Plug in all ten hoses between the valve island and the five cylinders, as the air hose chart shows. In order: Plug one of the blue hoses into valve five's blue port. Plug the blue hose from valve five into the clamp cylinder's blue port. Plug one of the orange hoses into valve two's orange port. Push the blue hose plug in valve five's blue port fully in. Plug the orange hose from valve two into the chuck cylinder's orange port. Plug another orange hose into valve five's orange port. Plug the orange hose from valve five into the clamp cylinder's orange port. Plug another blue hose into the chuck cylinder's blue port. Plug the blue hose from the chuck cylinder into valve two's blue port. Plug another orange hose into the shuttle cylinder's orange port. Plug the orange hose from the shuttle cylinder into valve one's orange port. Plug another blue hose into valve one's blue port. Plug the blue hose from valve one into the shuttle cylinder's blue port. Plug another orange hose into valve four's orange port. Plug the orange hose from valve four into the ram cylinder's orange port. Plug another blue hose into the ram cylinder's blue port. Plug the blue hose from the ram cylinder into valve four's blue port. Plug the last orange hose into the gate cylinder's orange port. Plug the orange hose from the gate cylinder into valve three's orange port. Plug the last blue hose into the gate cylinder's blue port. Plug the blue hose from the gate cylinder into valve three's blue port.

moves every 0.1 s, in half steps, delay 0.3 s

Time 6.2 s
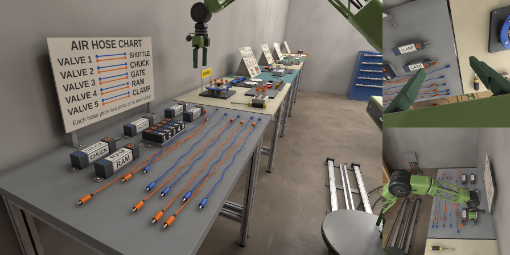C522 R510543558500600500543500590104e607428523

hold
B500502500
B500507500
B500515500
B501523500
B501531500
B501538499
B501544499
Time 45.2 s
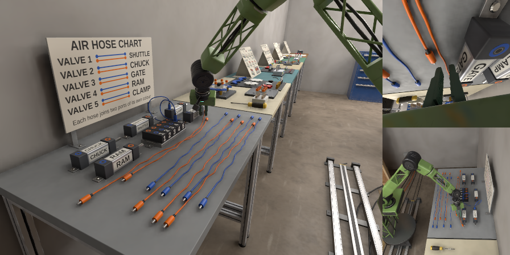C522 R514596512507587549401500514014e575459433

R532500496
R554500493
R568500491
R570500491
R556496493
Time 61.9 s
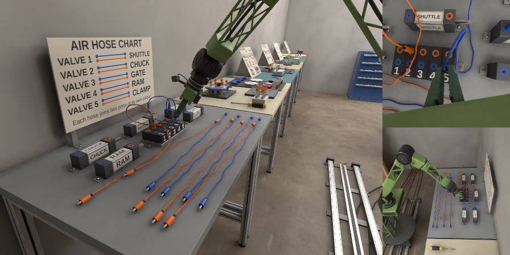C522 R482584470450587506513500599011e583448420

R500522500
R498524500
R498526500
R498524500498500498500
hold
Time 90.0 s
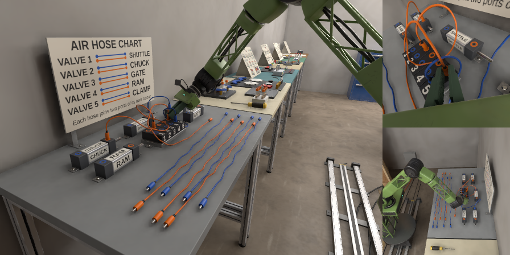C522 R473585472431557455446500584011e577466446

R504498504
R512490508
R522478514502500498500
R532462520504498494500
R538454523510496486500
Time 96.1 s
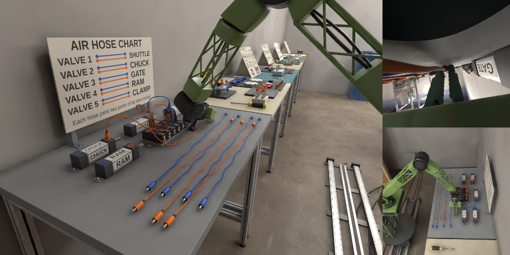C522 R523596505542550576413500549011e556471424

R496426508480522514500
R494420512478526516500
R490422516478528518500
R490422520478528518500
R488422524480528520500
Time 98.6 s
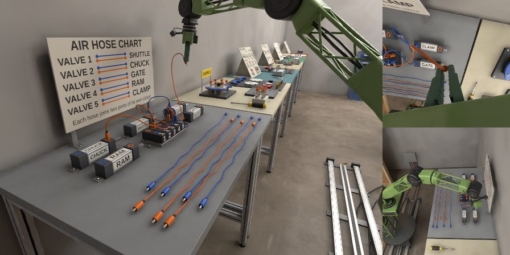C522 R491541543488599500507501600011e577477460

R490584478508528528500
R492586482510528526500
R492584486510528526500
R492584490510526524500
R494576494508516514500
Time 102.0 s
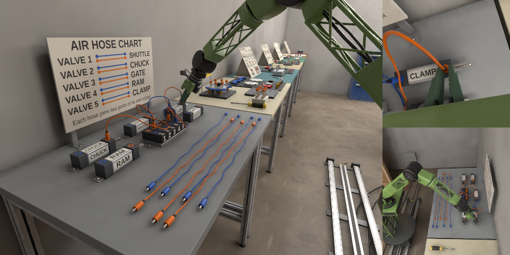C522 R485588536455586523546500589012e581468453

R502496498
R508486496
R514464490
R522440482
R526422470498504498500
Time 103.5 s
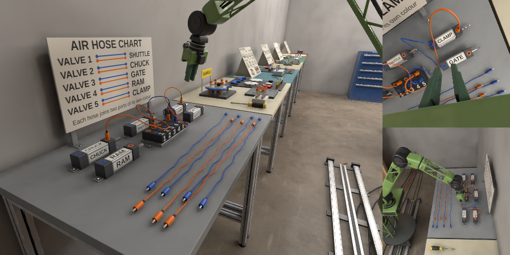C522 R495554504481597517568501573022e590447428

R488494384476528482500
R488496384476528484500
R486502384474526486500
R486504382474526488500
R484510382474526488500
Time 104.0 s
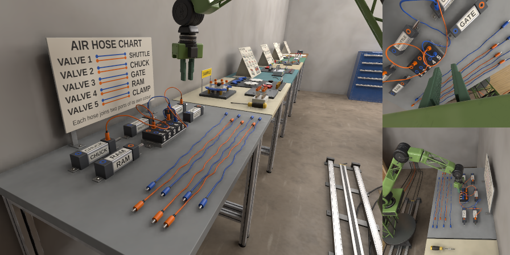C522 R493549471501600499585500552022e585445415

R482514382472526488500
R480518384472526490500
R480522386472528492500
R480526386470528494500
R478532388470526496500
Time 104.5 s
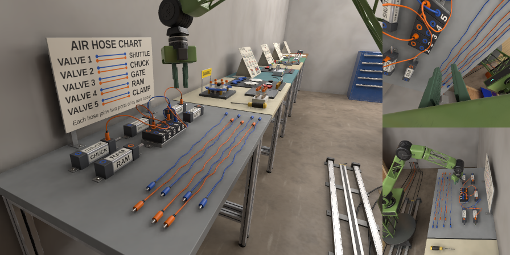C522 R489551440508597475595500531022e580446408

R478536390470526496500
R478540390472528498500
R477546394472528500500
R477552398470526500500
R477560404470526502500
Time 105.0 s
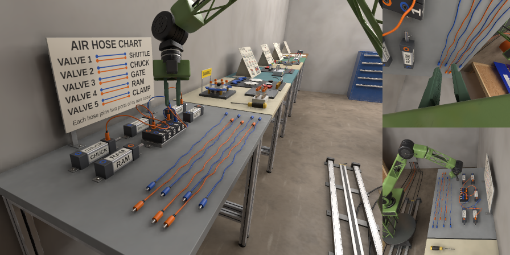C522 R484559414504588453600500509022e575447404

R479568414472528504500
R481574422474528506500
R483574438476524504500
R489566458480520504500
R492548476486514504500
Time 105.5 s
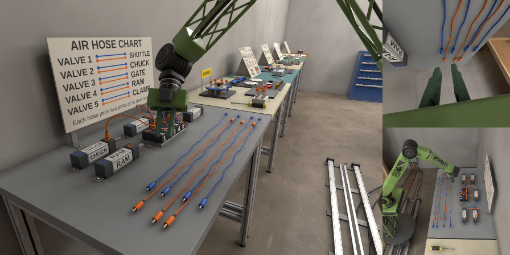C522 R479574388489574433599500484022e569451400

R496528488492508504500
R496514496
hold
hold
hold
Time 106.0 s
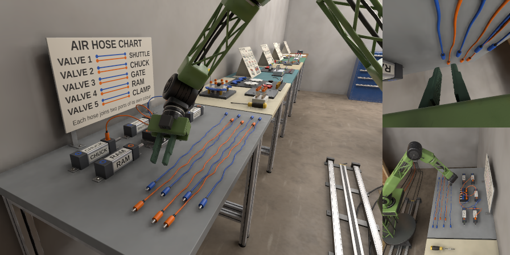C522 R477587380478564426596500472022e561457402

R492504484492508502494
R484510468486514504500
R481518460482518506500
R481522462480520508500
R486526474484516506500
R490526484492508504500
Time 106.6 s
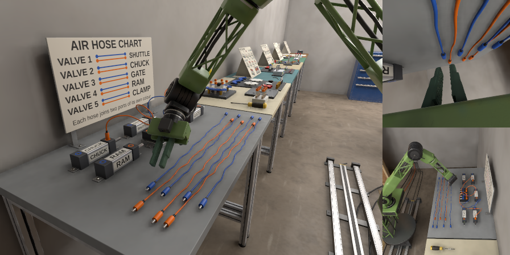C522 R474588376472559424594500465016e558459401

R496520494
R498518498
R498510502
R496504502
R498504502
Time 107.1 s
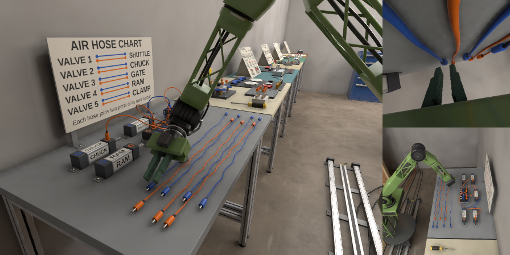C522 R472594370463550422590500457016e553464401

R500506500
R500506500
hold
R500502500500500500484
R500500500
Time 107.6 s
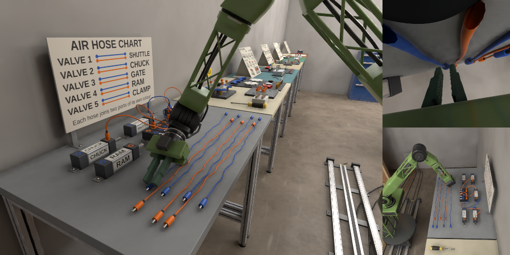C522 R471596371463550422590500457016e552465401

hold
hold
hold
hold
hold
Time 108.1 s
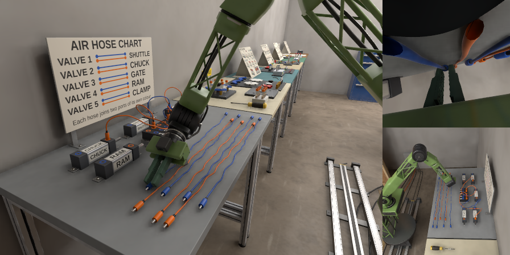C522 R471596371463550422590500457012e552465401

hold
R500486500502498500500
R500468500506492498500
R500454500514482494500
R498452500522476490500
R496450502524472492500
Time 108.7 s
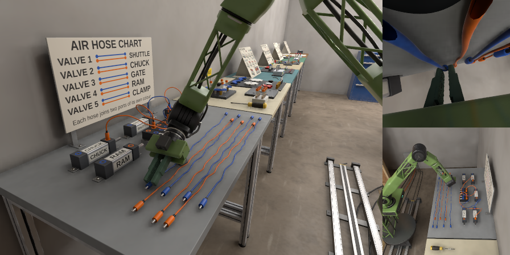C522 R471594371464551422591500458011e552465401

R494446502524472492500
R488450504526472494500
R486450502526472496500
R482450504526472496500
R478454506526472498500
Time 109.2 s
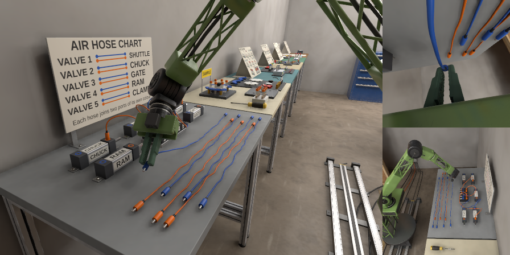C522 R470581371485568428598500480011e558457395

R476456508526472500500
R472456508526472500500
R468458510526472502500
R464462509524472502500
R460466513524472504500
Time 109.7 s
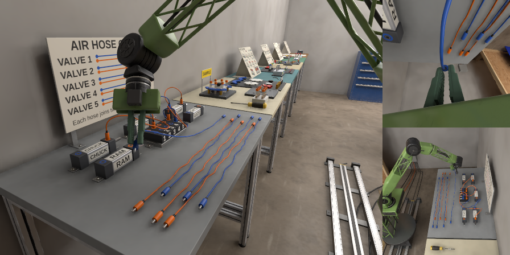C522 R464567373504585447600500508011e559455386

R456470515526472506500
R456472515526472508500
R454476517524472510500
R450484521524472510500
R450488521524472512500
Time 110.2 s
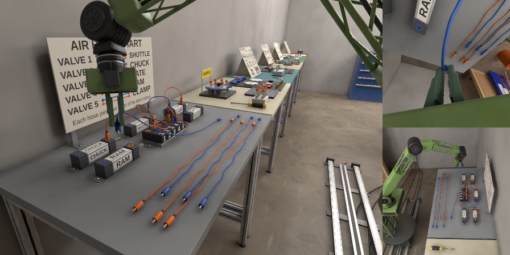C522 R453558377511595470594500534011e554459380

R450492523524472512500
R450496527522472514500
R448504527522472516500
R448510529520472516500
R452514527520472518500
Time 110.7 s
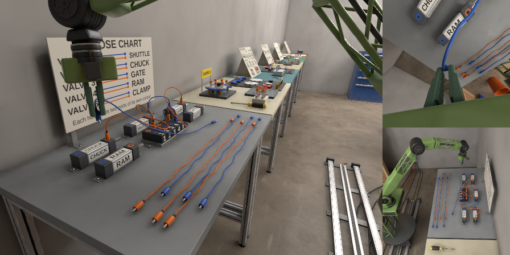C522 R440554383505600493582500557011e548464376

R454522529520472520500
R458526529518472520500
R460532529516472520500
R464540527516472522500
R470540526516472524500
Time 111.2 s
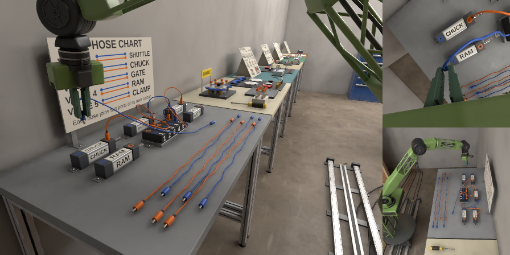C522 R427559391489599510565500576011e545466374

R474546524514472524500
R478548520512472524500
R482550516510472524500
R486552514508474524500
R488552512506482518500
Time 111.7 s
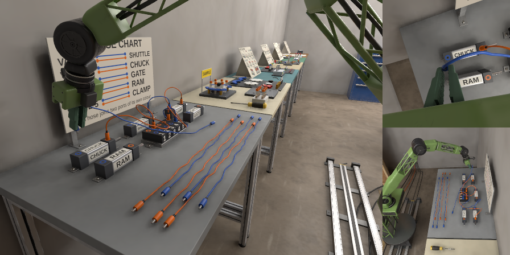C522 R418570397466593516543500590011e546466376

R492546506504490510500
R496534502
R500518502
hold
hold
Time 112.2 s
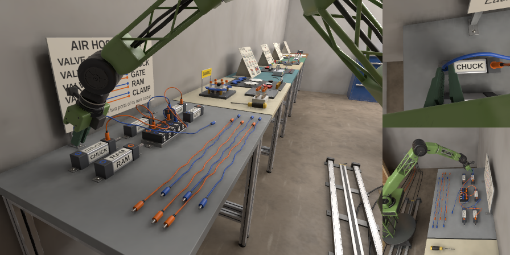C522 R415582399452587515530500596011e544468378

R500500500
hold
hold
hold
hold
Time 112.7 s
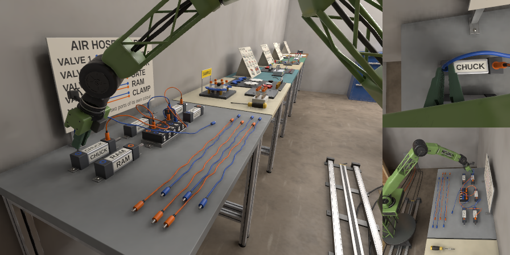C522 R415583400452587515530500595011e544468378

hold
R498504500
R498508498
R498512498
R500514500
R500518500
R500522500
R500526500
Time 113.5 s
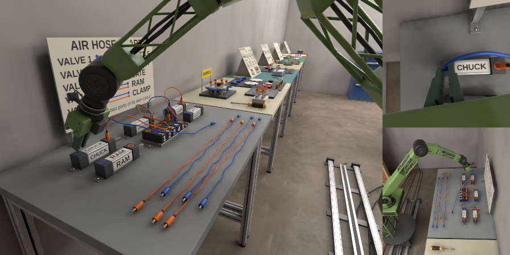C522 R415584399452587515530500595011e543469378

R500526500
R500526500
R500520500
R500508500
R500500500
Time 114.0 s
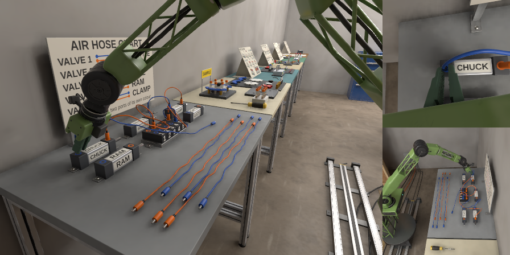C522 R415587399451586515530500595011e542470378

R500498500
hold
hold
R500498500500500500510
R500498500500500500508
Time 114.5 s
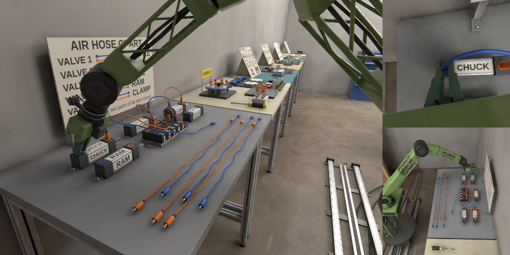C522 R415587399452587515530500595011e542470378

hold
hold
R504496498
R508486496
R518464496
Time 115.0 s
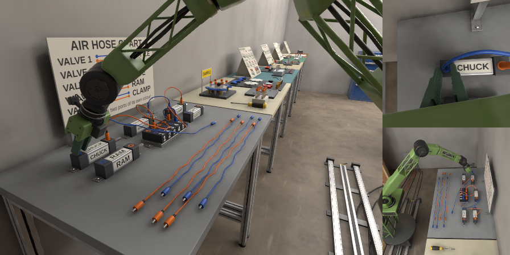C522 R415587399452587515530500595019e542470378

R528440496
R540420499498496496500
R550412505496490488500
R562414517494484478503
R572420527492480472500
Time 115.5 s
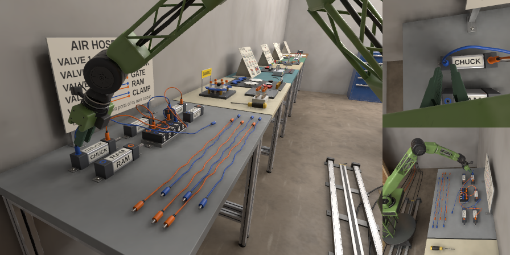C522 R420577399453587515529500596019e547465378

R577432537492478470500
R581440547494476468500
R583450557496476468500
R585464563498476468500
R587472569498476468500
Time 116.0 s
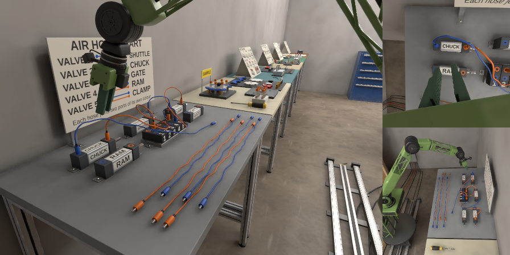C522 R440555406473596503511500599022e563452384

R587480575500478466500
R587490579502478466500
R585496579504478468500
R585502581504478468500
R583510581506476468500
